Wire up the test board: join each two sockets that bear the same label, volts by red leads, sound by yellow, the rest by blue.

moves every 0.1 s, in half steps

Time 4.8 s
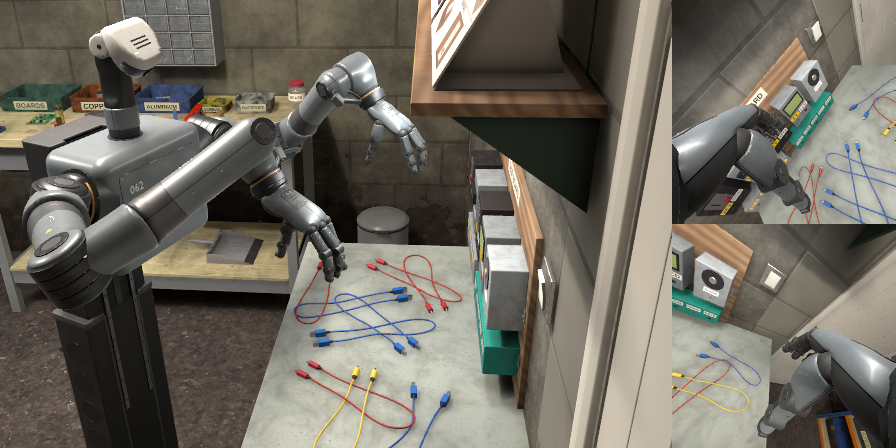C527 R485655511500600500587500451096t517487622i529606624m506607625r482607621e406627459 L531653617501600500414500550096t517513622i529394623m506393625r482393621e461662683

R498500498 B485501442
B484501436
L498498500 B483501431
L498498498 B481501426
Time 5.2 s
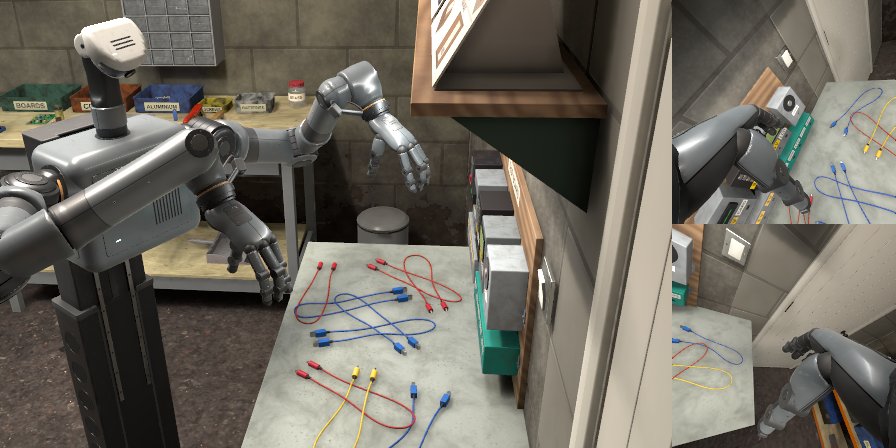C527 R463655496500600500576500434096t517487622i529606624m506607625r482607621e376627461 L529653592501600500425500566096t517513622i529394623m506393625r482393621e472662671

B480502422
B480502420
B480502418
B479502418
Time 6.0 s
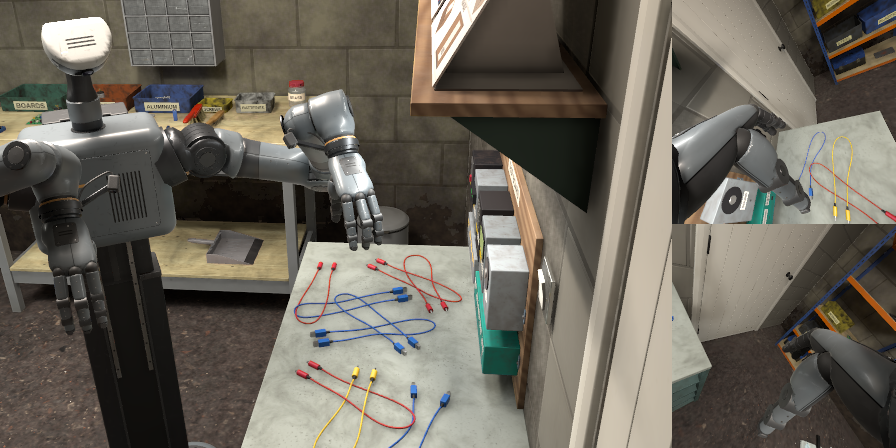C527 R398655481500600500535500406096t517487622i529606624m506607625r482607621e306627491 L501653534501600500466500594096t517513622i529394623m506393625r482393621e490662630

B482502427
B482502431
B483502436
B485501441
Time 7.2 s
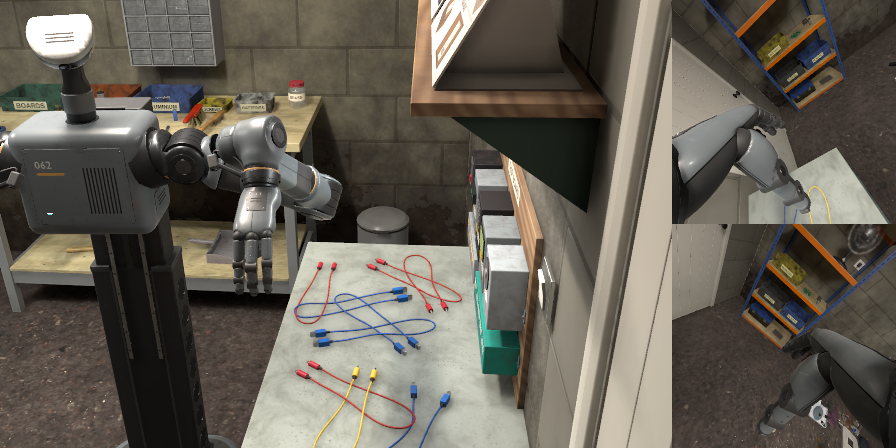C527 R348655492500600500497500400096t517487622i529606624m506607625r482607621e264627540 L464653502501600500504500600096t517513622i529394623m506393625r482393621e488662593

B485501517
L500498502 B470500536
L501494514 B456498557
R507492521 B447497569
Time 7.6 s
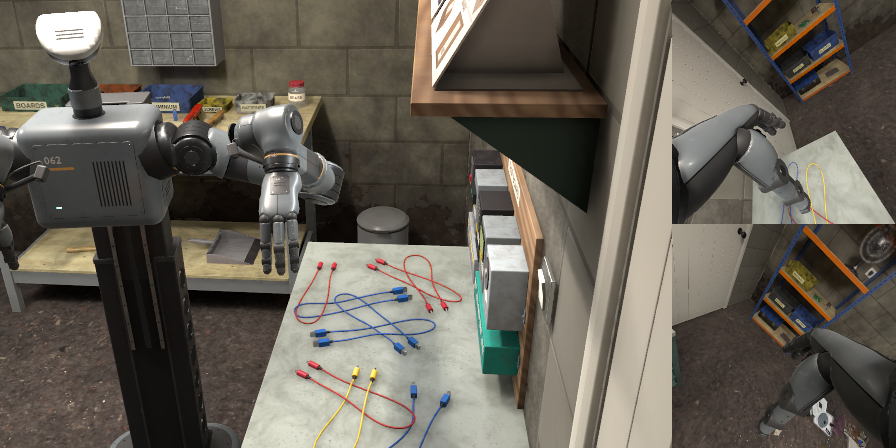C527 R360656504500600501507501400096t517487622i529606623m506607625r482607621e270627544 L475653526501600501494500600096t517513622i529394623m506393625r482393621e490662615

L506494525 B443496573
R501494510 B443496572
B448496565
B456497552
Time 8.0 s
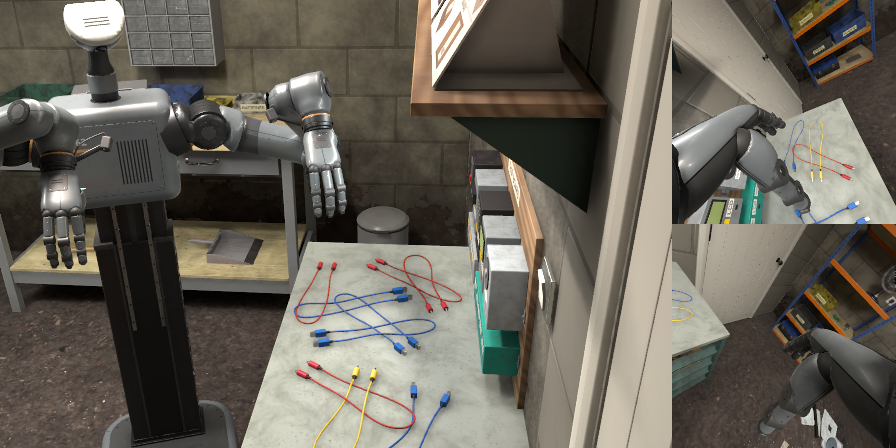C527 R382655532500600500527500404096t517487622i529606623m506607625r482607621e286627551 L490653576500600499474501597096t517513622i529394623m506393625r482393621e487662664

L495502488 B469498537
L499502490 B484498520
R501504490 B500499510
R501506486 L501504484 B516499514
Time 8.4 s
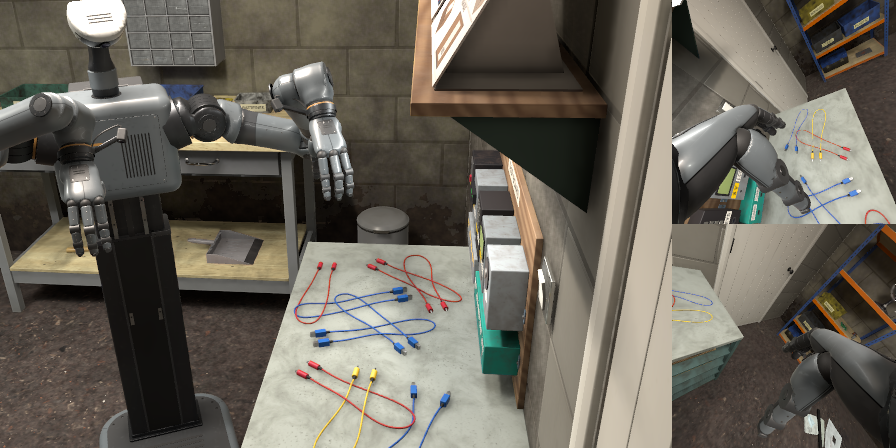C527 R388654539500600499533499406096t517487622i529606623m506607625r482607621e292627553 L493652589501600499468501595096t517513622i529394623m506393625r482393621e483662682

L501504484 B531499530
B543500548
R508504495 L508504497 B552502562
L510504503 B557502568
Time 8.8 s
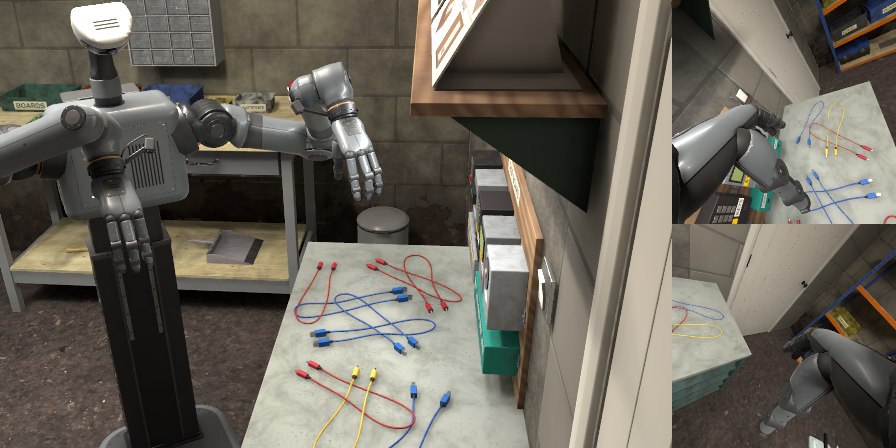C527 R413655524500600500546500411096t517487622i529606623m506607625r482607621e312627530 L509652590501600500455501589096t517513622i529394623m506393625r482393621e486662681

B557503566
B553502561
B545502553
B534501539
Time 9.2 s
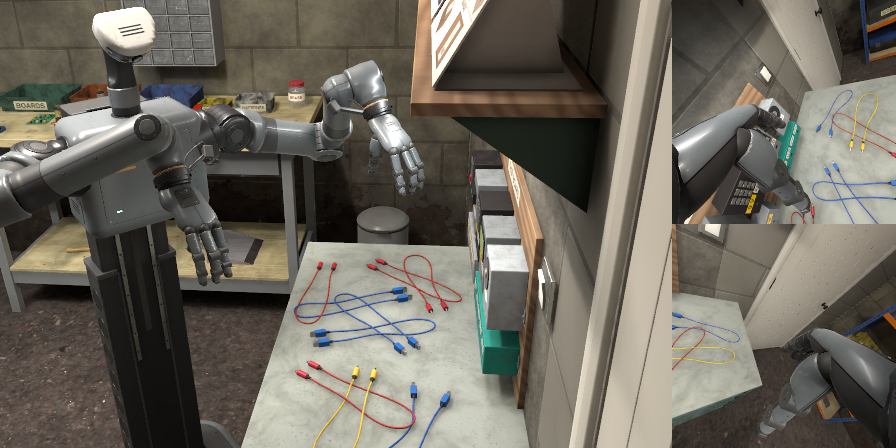C527 R445656515499600501560501420096t517487622i529606623m506607625r482607621e345627502 L528653595500600500440500580096t517513622i529394623m506393625r482393621e489662682

L494496506 B519500523
hold
R489494507 L492494505
L490494503
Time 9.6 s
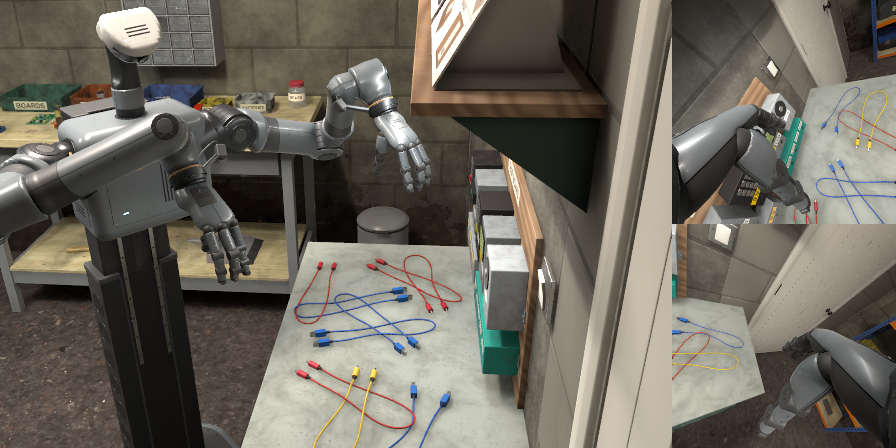C527 R448655515500600500563500422096t517487622i529606623m506607625r482607621e354627497 L530653598501600500438501579096t517513622i529394623m506393625r482393621e490662683

hold
hold
hold
hold
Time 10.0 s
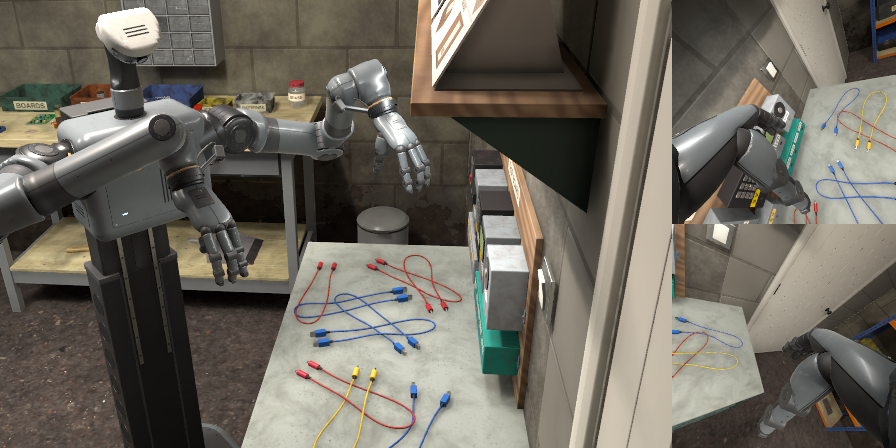C527 R448656514500600500562500422096t517487622i529606623m506607625r482607621e353627497 L530653597501600500438500579096t517513622i529394623m506393625r482393621e490662682

hold
hold
hold
hold
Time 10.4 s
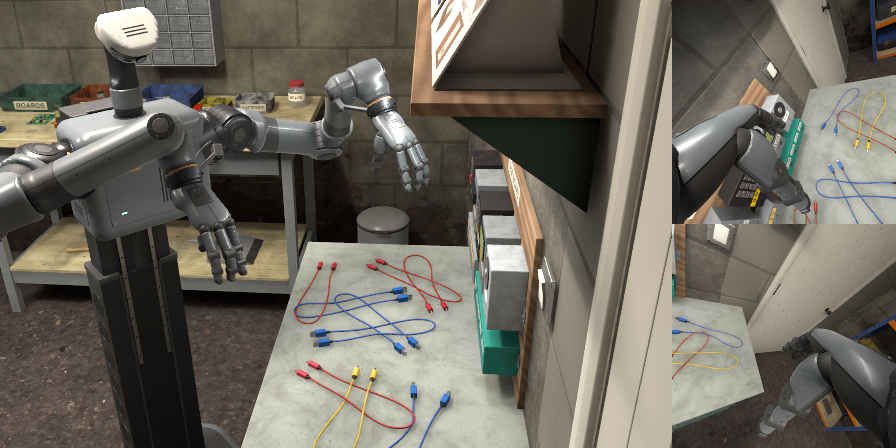C527 R448655515500600500562500422096t517487622i529606623m506607625r482607621e353627497 L529653597501600500438501579096t517513622i529394623m506393625r482393621e490662682

Lm500512501r501507501
Lm500543489r503532498
Li500501500m500558465r505561475
Lm500543456r504556450
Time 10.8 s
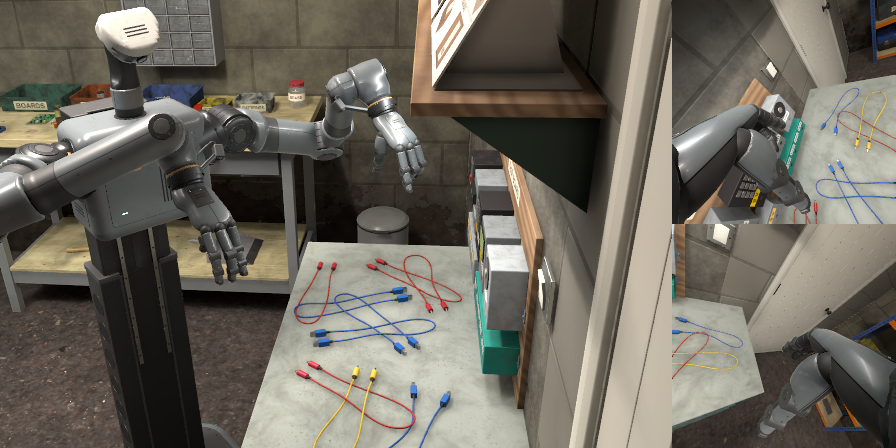C527 R448655515500600500562500422096t517487622i529606623m506607625r482607621e353627497 L530653597501600500438500579075t517513622i529395624m506446602r486444608e490662682

Lm500519467r502531454
hold
Lm500502493r500501492
Lm500501495r500499495
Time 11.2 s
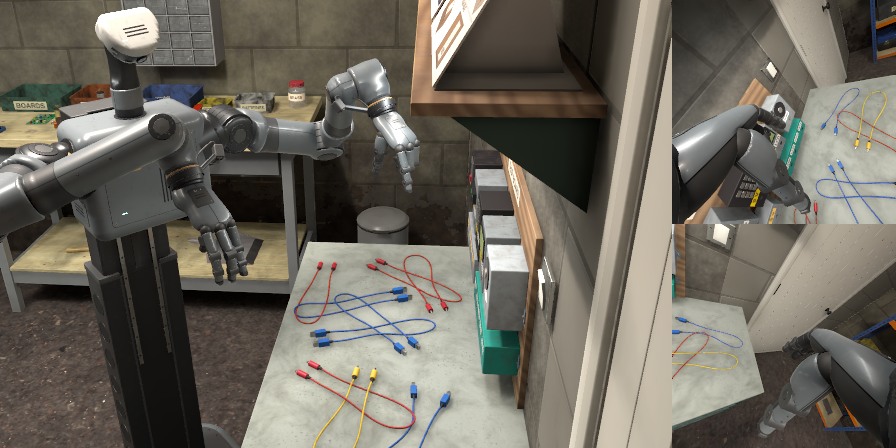C527 R448655515500600500562500422096t517487622i529606623m506607625r482607621e353627497 L530653597501600500438500579071t517513622i529395624m506456577r487461570e490662682

L496508498498504506500t500495501i499510501
L491524491495514516500t500490502i499515501
L487544485492526527500t500489501i499515497
L485562479489536537500t500488499i499513489
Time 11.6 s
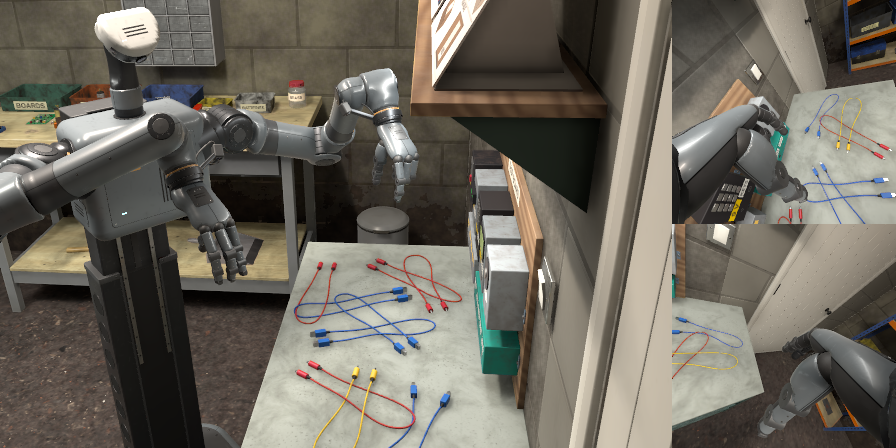C527 R448655515500600500562500422096t517487622i529606623m506607625r482607621e353627497 L527660595485599497450495587051t517502624i527412623m506456575r487460567e489665681

L485566479489540539500t500489494i499513485
L487554483494534534500t500487487i499511489
L491534487496522524500t500488486i499510495
L494514494499510510500t500490490i499510499
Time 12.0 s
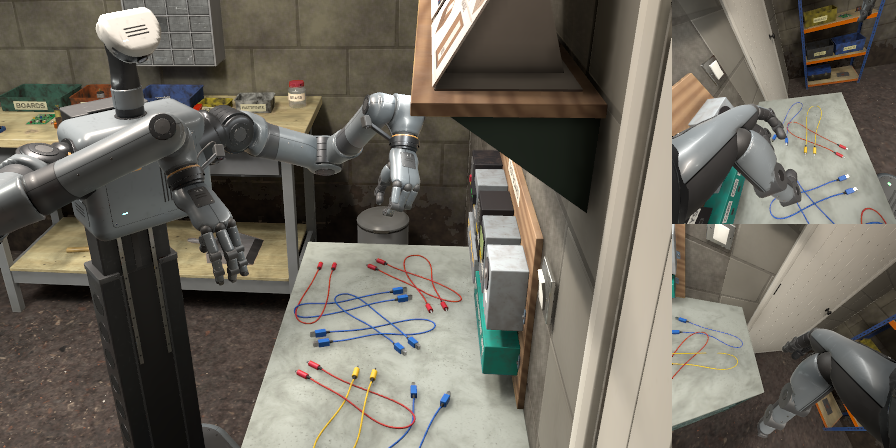C527 R448655515500600500562500422096t517487622i529606623m506607625r482607621e353627497 L524670591463593499472490596027t517486610i526427609m506456575r487460567e490670677

Lt500490495i499506499
L500498502500500500500t500491499i499505500
Lt500493500i500501500r500500499
Lt501496498i500507497m500500498r500500498
